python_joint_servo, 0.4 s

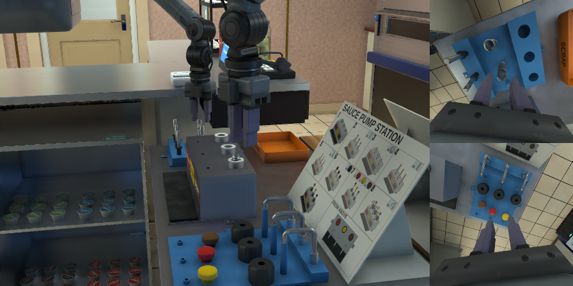R joints 97 68 -110 111 -77 -2 -77, 415 -384 274, 0 0 -100, 49 -87 0, 29. L joints 84 52 -122 99 -55 -8 14, 427 334 125, 0 0 -100, 86 -51 0, 36. Torso joints 579. Base. Camera 217 -1286 561, 15 94 -31, 99 -16 -2
right.servo_j([1.697, 1.192, -1.912, 1.940, -1.343, -0.036, -1.350])
right.gripper.move(0.029)
left.servo_j([1.474, 0.915, -2.122, 1.721, -0.954, -0.148, 0.245])
left.gripper.move(0.036)
torso.move(0.579)
base.move(0.000, 0.000, 0.000)

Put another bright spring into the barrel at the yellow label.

left.servo_j([1.453, 0.902, -2.119, 1.697, -0.942, -0.148, 0.237])
